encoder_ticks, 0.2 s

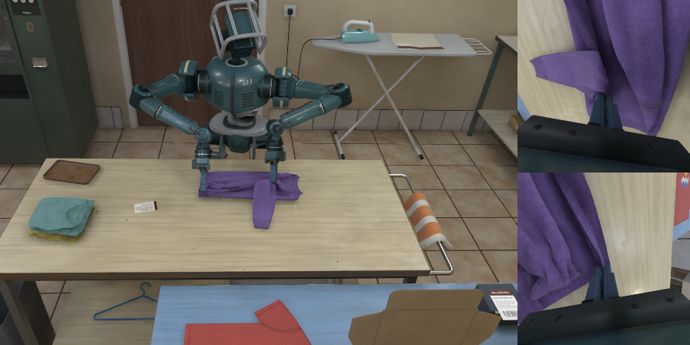R joints 101 25 -113 104 57 -61 -6, 546 -57 897, 58 9 -81, 80 12 59, 4. L joints 115 50 -122 120 75 -67 -31, 468 216 916, 38 6 -92, -90 24 -35, 3. Torso joints 342. Base. Camera 1971 274 2050, -80 -6 -59, -10 99 3
3199,2333,763,3226,2701,1359,1977,4,3357,2612,665,3411,2902,1288,1698,3,342,0,0,2048

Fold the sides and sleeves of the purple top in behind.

3186,2332,759,3221,2664,1368,1996,3,3338,2616,647,3446,2827,1299,1725,2,342,0,0,2048
